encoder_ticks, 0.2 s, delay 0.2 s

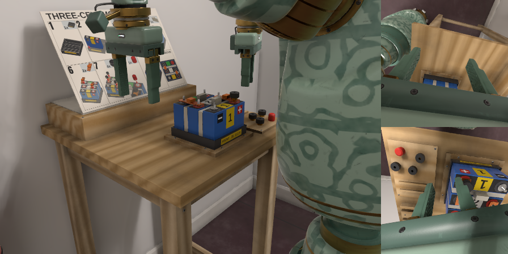R joints 102 29 -94 131 -120 104 48, 322 -80 152, 0 0 -100, -35 94 0, 36. L joints 131 61 -120 133 131 -95 5, 355 255 183, -1 0 -100, 100 0 -1, 80. Torso joints 337. Base. Camera -107 615 336, 63 -69 -36, -74 -67 -2
3208,2380,977,3535,679,3228,2595,36,3533,2745,677,3557,3533,963,2101,80,337,0,0,2048

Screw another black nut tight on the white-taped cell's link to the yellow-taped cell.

3262,2457,894,3592,705,3149,2114,36,3533,2744,677,3557,3533,963,2101,80,337,0,0,2048
